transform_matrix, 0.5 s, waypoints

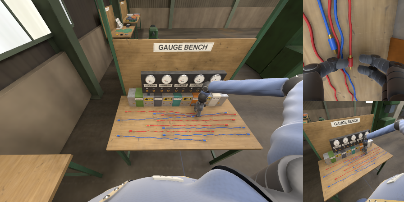R 693 -578 13, 4 -14 -99, 95 -30 8, 22, tips 0 -23 158, 15 22 160, -15 21 160. Base. Camera 136 -21 882, 67 -9 -73, -14 -99 -1
matrix: 0.310 0.950 0.040 0.693 0.943 -0.302 -0.140 -0.578 -0.121 0.081 -0.989 0.013; gripper: 0.022; thumb: 0.000 -0.023 0.158; index: 0.015 0.022 0.160; middle: -0.015 0.021 0.160
base: 0.000 0.000 0.000

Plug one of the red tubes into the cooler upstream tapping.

matrix: 0.257 0.966 0.044 0.704 0.959 -0.249 -0.135 -0.576 -0.120 0.077 -0.990 0.024; thumb: 0.000 -0.023 0.159; index: 0.015 0.021 0.160
